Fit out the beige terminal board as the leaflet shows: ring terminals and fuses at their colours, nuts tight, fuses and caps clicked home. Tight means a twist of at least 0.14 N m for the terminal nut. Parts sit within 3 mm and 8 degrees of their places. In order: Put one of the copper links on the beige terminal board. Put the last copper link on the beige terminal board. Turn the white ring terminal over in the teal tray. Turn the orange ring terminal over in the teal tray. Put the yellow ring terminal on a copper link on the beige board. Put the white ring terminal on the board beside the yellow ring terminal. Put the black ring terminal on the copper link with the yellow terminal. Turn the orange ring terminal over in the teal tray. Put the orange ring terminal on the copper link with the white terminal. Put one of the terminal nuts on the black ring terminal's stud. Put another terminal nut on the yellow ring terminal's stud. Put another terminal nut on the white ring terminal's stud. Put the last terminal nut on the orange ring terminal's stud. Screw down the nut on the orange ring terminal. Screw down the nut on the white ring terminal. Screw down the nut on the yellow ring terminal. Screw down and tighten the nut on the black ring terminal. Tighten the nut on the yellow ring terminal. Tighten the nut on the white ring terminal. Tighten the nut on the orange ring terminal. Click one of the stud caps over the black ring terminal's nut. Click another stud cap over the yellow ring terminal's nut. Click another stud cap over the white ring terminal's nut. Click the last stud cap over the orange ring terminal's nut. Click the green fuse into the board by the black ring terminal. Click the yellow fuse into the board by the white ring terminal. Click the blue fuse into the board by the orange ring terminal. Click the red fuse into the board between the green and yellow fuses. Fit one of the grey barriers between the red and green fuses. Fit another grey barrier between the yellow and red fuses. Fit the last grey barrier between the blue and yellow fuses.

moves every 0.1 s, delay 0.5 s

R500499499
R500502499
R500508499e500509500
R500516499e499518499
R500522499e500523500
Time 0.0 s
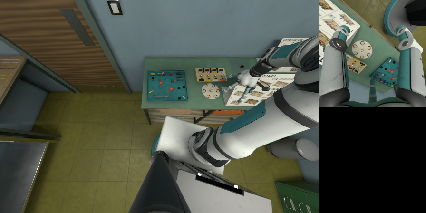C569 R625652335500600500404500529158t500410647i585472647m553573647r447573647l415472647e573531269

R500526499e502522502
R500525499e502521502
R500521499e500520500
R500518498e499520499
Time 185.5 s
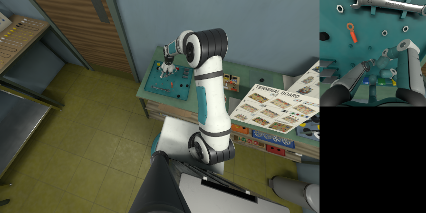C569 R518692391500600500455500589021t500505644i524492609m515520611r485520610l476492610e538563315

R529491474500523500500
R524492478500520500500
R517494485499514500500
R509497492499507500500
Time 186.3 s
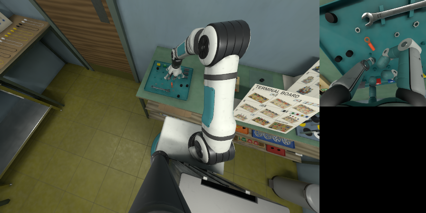C569 R531689380500600500491500600021t500501646i525492609m516522608r484522608l474491608e543554309

R493518499
R493521499
R496518499501500500500
R499514498
R500508499
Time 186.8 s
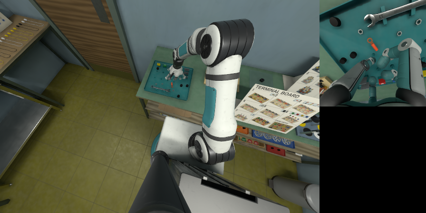C569 R532688378500600499494500600021t500501646i525492609m516522608r484522608l474491608e545553308

R498503499
R496501498
R495500498t500498501
R495500498
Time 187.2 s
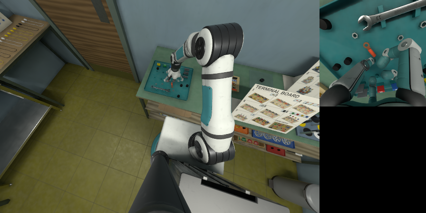C569 R530697378500600500494500600021t500501646i525492609m516522608r484522608l474491608e543558312

R494500498t500496502
R494500498
R495500498t500495502
R496501497t500495503
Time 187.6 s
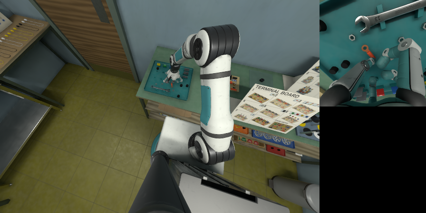C569 R529699378500600500494500600022t500502645i525492609m516522608r484522608l474491608e542559313

R497500498t500495503
R500497498
R503488498t500494503
R506478499t500497502
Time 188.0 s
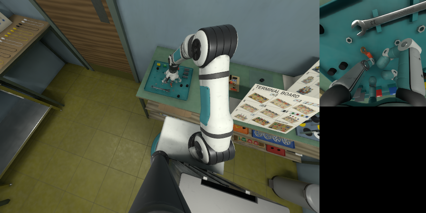C569 R526699378500600500494500600022t500502645i525492609m516522608r484522608l474491608e540559313

R508474500t500502499
R509477501
R507486500t500503498
hold
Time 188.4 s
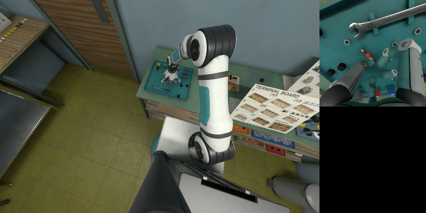C569 R525699378500600500494500600020t500500647i525492609m516522608r484522608l474491608e540559312

R501498499
hold
hold
hold
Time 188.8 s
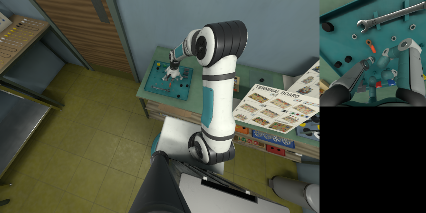C569 R528690378500600500494500600021t500499647i525492609m516522608r484522608l474491608e542554308

Rt500495502i502499504m500501504r500501504l498500505
Rt500473509i516494524m505508521r494508521l484495524
Rt500441509i550484535m519527537r480527537l451484535
Rt500429501i572476522m529540533r471540533l428477522
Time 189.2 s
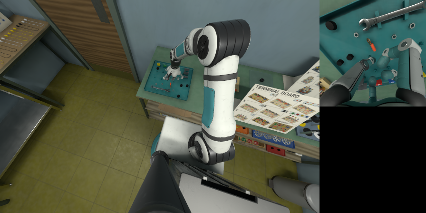C569 R528688378500600500494500600020t500500646i525492609m516522608r484522608l474491608e543553308

Rt500442494i565479500m531542517r470542517l431478498
R500499499t500464490i539487488l460487487
Ri517495490m510513498r491513498l484495490
Rl493498494
Ri505498496
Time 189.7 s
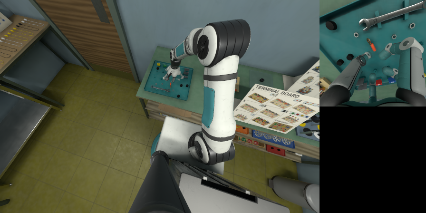C569 R528688378500600500494500600052t500473655i542486633m522530630r478530630l458486633e543553308

R501499499i504498496l497499497
R501499500500493500500t500508500m498497500r502497500
R500500501500480500500t500512500m496494500r504494500l499499499
R499501501500468500500t500512500i501500499m494492500r505492500
